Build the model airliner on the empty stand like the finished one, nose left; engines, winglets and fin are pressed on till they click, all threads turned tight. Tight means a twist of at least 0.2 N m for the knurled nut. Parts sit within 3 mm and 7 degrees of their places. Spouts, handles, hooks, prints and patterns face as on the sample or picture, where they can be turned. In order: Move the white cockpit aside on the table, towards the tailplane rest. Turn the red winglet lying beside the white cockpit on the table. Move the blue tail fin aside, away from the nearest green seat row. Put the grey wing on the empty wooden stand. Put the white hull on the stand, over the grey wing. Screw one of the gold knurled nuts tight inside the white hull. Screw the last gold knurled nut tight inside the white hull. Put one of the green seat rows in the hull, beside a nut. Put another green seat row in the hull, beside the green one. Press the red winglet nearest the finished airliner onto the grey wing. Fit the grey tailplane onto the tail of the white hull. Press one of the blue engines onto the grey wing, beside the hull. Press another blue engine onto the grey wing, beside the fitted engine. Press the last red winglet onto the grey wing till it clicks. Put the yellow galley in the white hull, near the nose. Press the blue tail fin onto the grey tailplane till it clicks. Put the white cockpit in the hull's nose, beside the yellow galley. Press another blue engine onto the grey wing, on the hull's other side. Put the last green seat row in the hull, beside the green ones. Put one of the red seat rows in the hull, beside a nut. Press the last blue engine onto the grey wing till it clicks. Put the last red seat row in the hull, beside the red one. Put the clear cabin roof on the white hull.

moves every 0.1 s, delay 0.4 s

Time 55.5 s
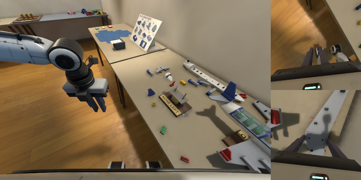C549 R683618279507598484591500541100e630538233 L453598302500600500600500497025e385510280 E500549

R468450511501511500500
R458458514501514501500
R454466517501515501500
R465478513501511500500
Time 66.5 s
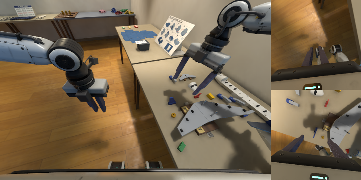C549 R553583326484598492546500411110e609511271 L453598302500600500600500497025e385510279 E500549

R538503503507487500500
R551504504509483500500
R559506505510481499500
R561508506511480499500
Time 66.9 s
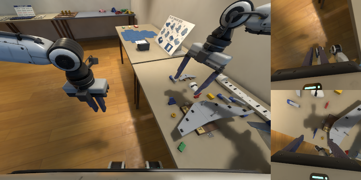C549 R558584327484599494551503414102e612513269 L453598302500600500600500497025e385510280 E500549

R561510506511479498500e519517468
R561510505511479497500
R560511506511479496500
R560513505511480495500
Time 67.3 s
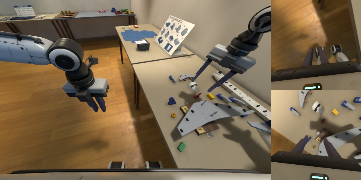C549 R583586329485599505573515433073e622521256 L453598302500600500600500497025e385510280 E500549

R560514505511480495500
R560515505511480494500
R559516506511480493500
R559517506511481493500
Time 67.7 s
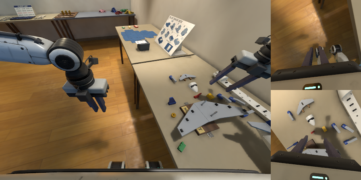C549 R610591331486598517590520462073e628529244 L453598302500600500600500497025e384510279 E500549

R558518505511481493500
R557519505510481492500
R550518505509484492500e497500511
R541515505508487493500
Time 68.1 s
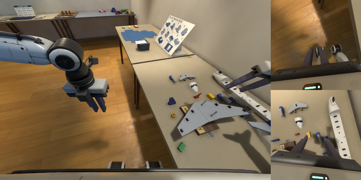C549 R637598333487595529599515494073e629534240 L453598302500600500600500497025e385510280 E500549

R529509504506491495500
R518507502503494496500
R509503502
hold
